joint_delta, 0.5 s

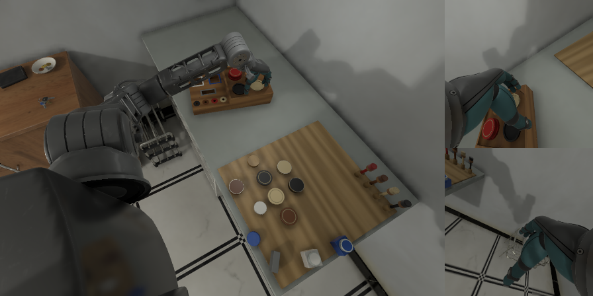R joints -54 54 47 131 58 -57 14, 368 -465 929, 0 0 -100, 100 0 0, 96, tips 15 -12 123, 21 106 124, 4 106 125, -13 107 122. L joints -11 50 21 106 44 -70 14, 478 547 909, -1 0 -100, -97 -25 1, 75, tips 15 -2 125, 24 -92 125, 7 -92 125, -10 -40 66. Torso joints 358. Base. Head 72 64. Camera 179 59 1501, 14 42 -90, 95 -31 0

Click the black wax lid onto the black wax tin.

R500500500500500500499500i500500500m500500500r500500500 L480494428624537510453501t500501500i500500500m500500500r500500499 B500500500 E499500
